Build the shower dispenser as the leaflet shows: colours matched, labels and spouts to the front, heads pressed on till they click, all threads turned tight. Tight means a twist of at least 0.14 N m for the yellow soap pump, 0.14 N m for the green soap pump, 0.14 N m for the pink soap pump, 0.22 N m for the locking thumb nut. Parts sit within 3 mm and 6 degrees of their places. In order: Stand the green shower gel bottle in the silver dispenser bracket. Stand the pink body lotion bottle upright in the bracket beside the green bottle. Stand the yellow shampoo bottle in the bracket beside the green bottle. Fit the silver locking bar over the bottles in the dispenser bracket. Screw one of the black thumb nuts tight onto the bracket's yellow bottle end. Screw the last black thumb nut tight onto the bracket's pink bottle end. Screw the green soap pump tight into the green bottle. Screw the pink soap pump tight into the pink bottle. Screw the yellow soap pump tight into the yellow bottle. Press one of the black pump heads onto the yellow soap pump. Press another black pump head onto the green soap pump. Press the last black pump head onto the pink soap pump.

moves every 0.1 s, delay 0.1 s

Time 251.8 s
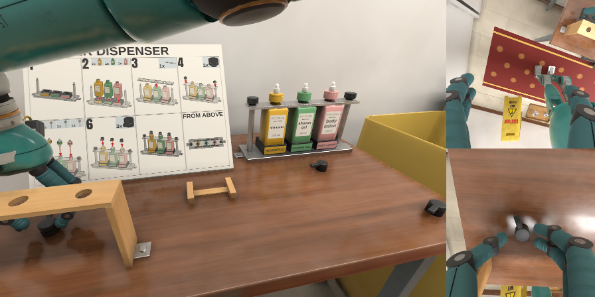C526 R429558307500600500595500531037t500473645i512526647m488527647e500483290 L387476238500600501589500545126t500575645i512426647m488426647e375452171 E473527

R500505500
hold
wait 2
Rt500505500i500495500m500494499
hold
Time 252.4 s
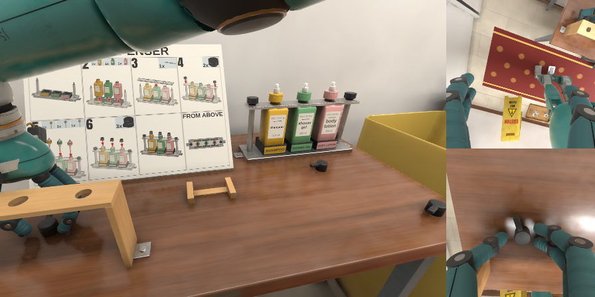C527 R431566304500600501595500530037t500473645i512526647m488527647e502491286 L388483235500600501589500545126t500575645i512426647m488426647e376459169 E473527

Ri500495500m500494500
Rt500504500i500495500m500495500
Rt500504500i500495500m500496500
Rt500504500i500495500m500495500
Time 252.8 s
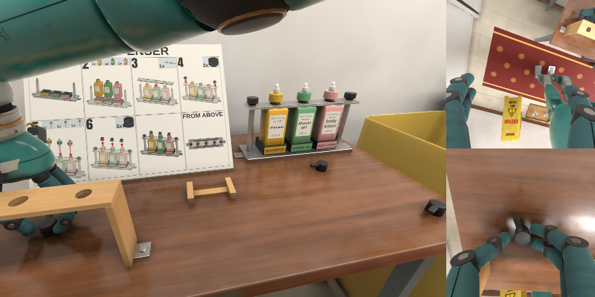C527 R431566304500600501595500530024t500478645i512520647m488520647e502491286 L388483235500600501589500545126t500575645i512426647m488426647e376459169 E473527

Rt500504500i500495500m500495500
Rt500504500i500495500m500495500
Rt500499500i500495500m500495500
Rt500505498i500496498m500496498
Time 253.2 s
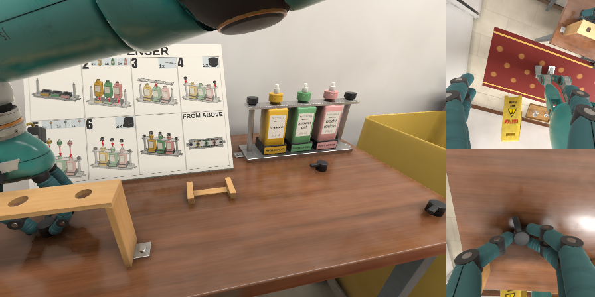C527 R431566304500600501595500530017t500481646i512515647m488515647e502491286 L388483235500600501589500545126t500575645i512426647m488426647e376459169 E473527

Rt500516493i500488495m500488495
Rt500527486i500482491m500482491
R501496501t500529485i500480491m500480491
R502488501t500527486i500479490m500479490
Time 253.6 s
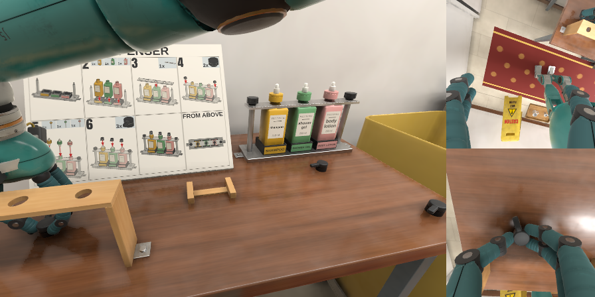C526 R429559307500600501595500531012t500484644i512514646m488514646e500484290 L387476238500600501589499545126t500575645i512426647m488426647e375452171 E473527

R508483505500506500500
R517481511500515500500
R528480519499526500500
R535478524499536501500
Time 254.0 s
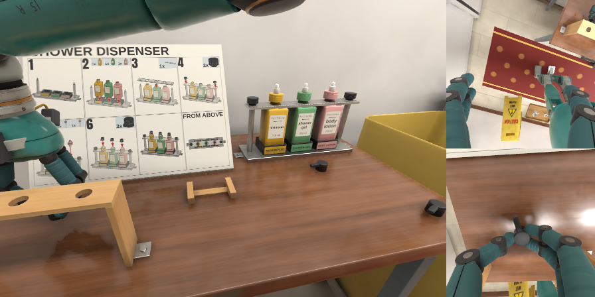C527 R440557310500600500600500502012t500484644i512514646m488514646e511486296 L388483235500600501589499545126t500575645i512426647m488426647e376459169 E473527

R540477526499541500500
R541477527499543500500
R541478527499542500500
R541478527499542500500
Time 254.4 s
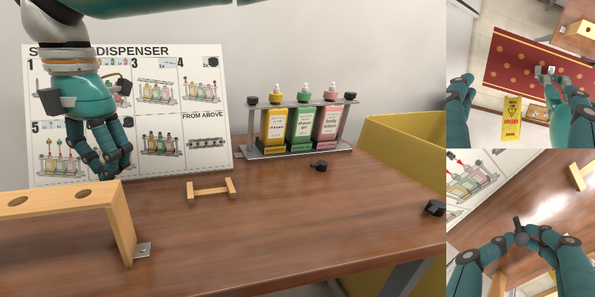C527 R455548320499600500586501448012t500484644i512514646m488514646e530481308 L388483235500600501589499545126t500575645i512426647m488426647e376459169 E473527

R541478527499543500500
R541479527499543500500
R541479528499543500500
R541479528499542499500
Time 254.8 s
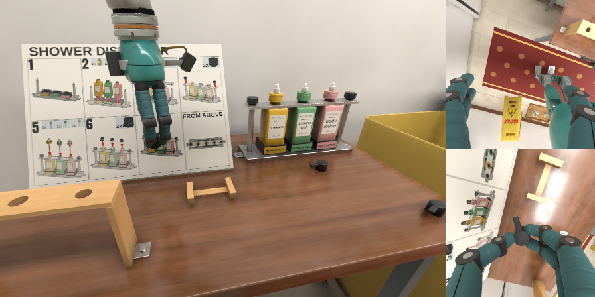C526 R471532335499600500538501407012t500484644i512514646m488514646e545469317 L387476238500600501589499545126t500575645i512426647m488426647e375452171 E473527

R541479527499542500500
R541480527499542500500
R541481528499543500500
R541480528499543500500
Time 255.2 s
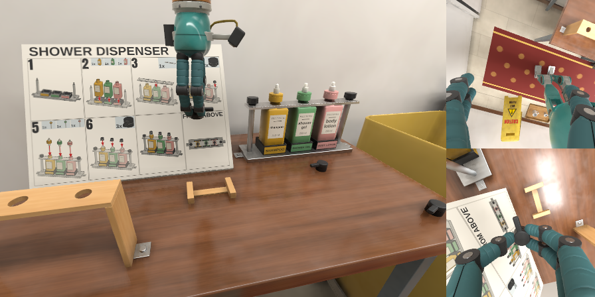C527 R491530344499600500475499403012t500484644i512514646m488514646e561472315 L388483235500600501589499545126t500575645i512426647m488426647e376459169 E473527

R542480528500542499500
R541481527500542499500
R541482527499543500500
R541482528499543500500
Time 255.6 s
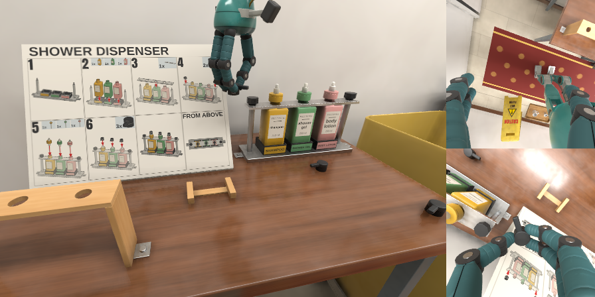C527 R509521356499600500422499438012t500484644i512514646m488514646e571467314 L388483235500600501589499545126t500575645i512426647m488426647e376459169 E473527

R541483528500542500500
R538486526500541500500
R533490522500535500500
R527493518500525500500
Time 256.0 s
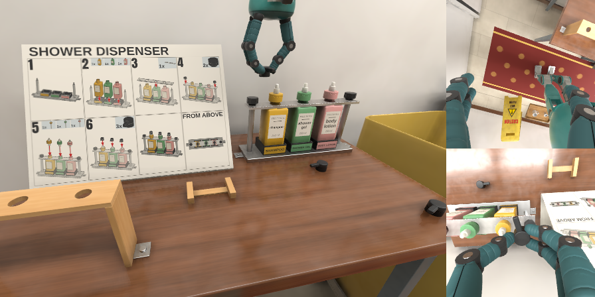C527 R526515368499600500400499493012t500484644i512514646m488514646e577464313 L388483235500600501589499545126t500575645i512426647m488426647e376459169 E473527

R519498513500515500500
R511503508
R505504504
hold
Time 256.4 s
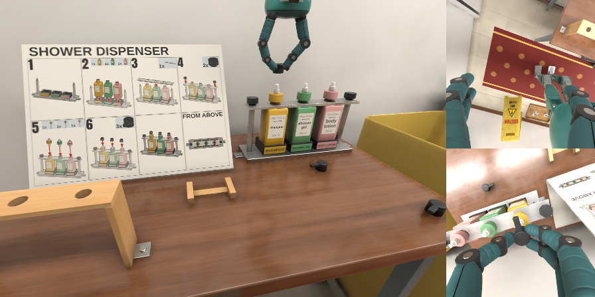C527 R532516372499600500400499507012t500484644i512514646m488514646e578464313 L388483235500600501589500545126t500575645i512426647m488426647e376459169 E473527

hold
hold
R499509496501498499500
R498517494501497499500
R499515496500498499500
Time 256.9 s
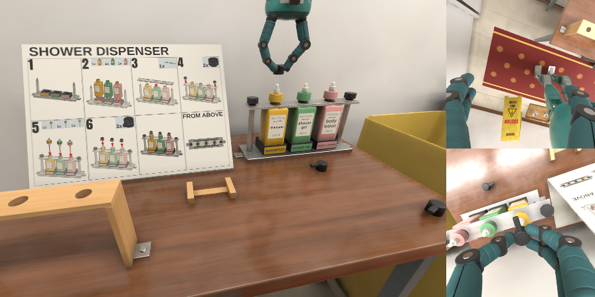C527 R532518371500600500400500504012t500484644i512514646m488514646e579466312 L388483235500600501589499545126t500575645i512426647m488426647e376459169 E473527

R500508499
R500505500
R500506500
R500506500
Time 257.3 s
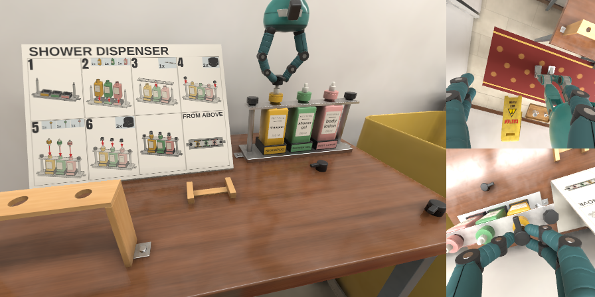C526 R529515373500600500400500503012t500484644i512514646m488514646e577460316 L387476238500600501589499545126t500575645i512426647m488426647e375452171 E473527

R500505500
hold
hold
R500504500t500525487
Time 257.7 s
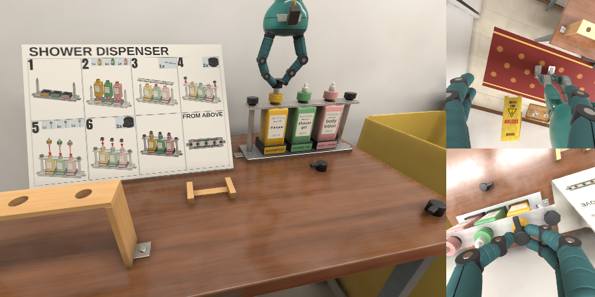C527 R531523370500600500400500503012t500484644i512514646m488514646e580467313 L388483235500600501589500545126t500575645i512426647m488426647e376459169 E473527

R500506500
R500507500
R500508500
R500509500
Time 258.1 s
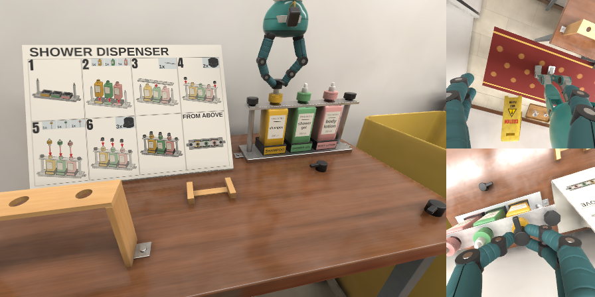C527 R531524370500600501400500504012t500484644i512514646m488514646e580468313 L388483235500600501589499545126t500575645i512426647m488426647e376459169 E473527

R500510500
hold
hold
R500507500
R500504500
